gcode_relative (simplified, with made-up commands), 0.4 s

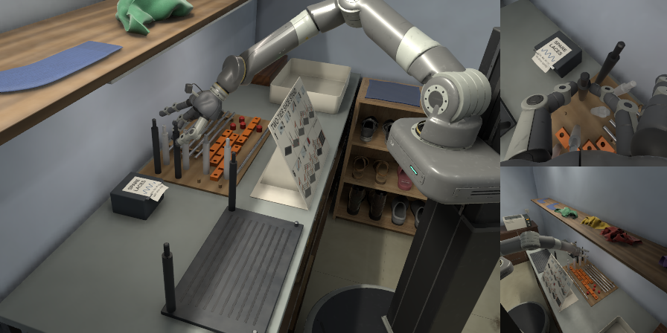R 720 -325 161, 68 24 -70, 33 -94 0, 18, tips 0 -22 176, 30 123 159, 0 19 178, -30 123 158. Base. Camera 676 863 820, -13 -83 -54, -99 12 5

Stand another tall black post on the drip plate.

G91 G1 X0.4 Y0.7 Z19.6 A0.0 B0.0 C0.0 S2.4
M100 (thumb) 0.0 2.5 -0.5
M100 (index) 0.0 -7.8 5.8
M100 (middle) 0.0 -3.5 -0.8
M100 (ring) 0.0 -7.5 5.7
